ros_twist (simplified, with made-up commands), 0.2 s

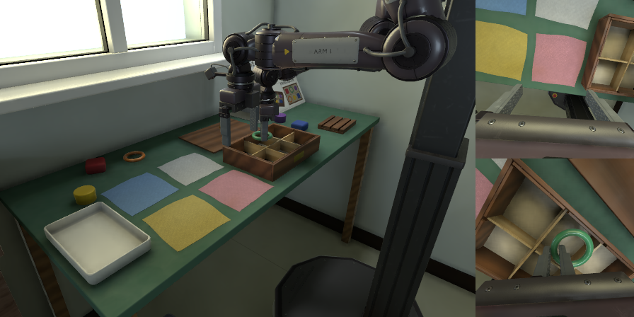R 383 -18 72, -1 0 -100, 65 -76 0, 14. L 308 221 180, 0 0 -100, 0 -100 0, 110. Base. Camera -126 826 482, 53 -72 -45, -81 -59 0

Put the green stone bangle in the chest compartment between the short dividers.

right_twist: {linear: {x: -0.002, y: 0.000, z: -0.017}, angular: {x: 0.00, y: 0.00, z: 0.00}}
right_gripper: {position: 0.010}
left_twist: {linear: {x: 0.000, y: 0.000, z: 0.000}, angular: {x: 0.00, y: 0.00, z: 0.00}}
left_gripper: {position: 0.110}
cmd_vel: {linear: {x: 0.000, y: 0.000}, angular: {z: 0.00}}
